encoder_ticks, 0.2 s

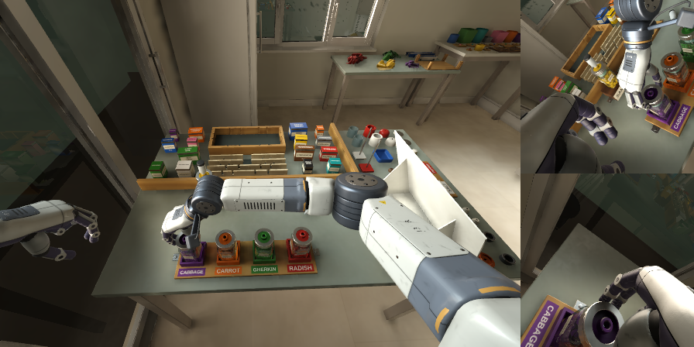R joints 67 2 -92 85 68 -49 -1, 423 207 127, 0 0 -100, 7 100 0, 51, tips 15 11 124, 24 76 126, 6 77 125, -10 43 56, -22 41 51. L joints 69 115 -72 141 97 -46 -4, 331 350 303, 0 0 -100, -87 50 0, 26, tips 15 -26 124, 23 -67 125, 6 -67 125, -10 -40 66, -21 -39 60. Torso joints 866. Base. Camera 130 -3 699, 70 -3 -72, -4 -100 0
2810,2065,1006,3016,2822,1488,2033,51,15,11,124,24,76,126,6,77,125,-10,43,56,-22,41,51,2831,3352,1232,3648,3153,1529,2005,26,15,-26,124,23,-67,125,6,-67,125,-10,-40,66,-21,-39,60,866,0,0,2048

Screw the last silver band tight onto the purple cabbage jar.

2768,2060,1017,3088,2546,1386,2435,36,17,26,122,23,70,125,7,68,123,-10,43,56,-22,42,50,2831,3352,1233,3649,3153,1528,2005,26,15,-26,124,23,-67,125,6,-67,125,-10,-41,66,-21,-39,59,866,0,0,2048
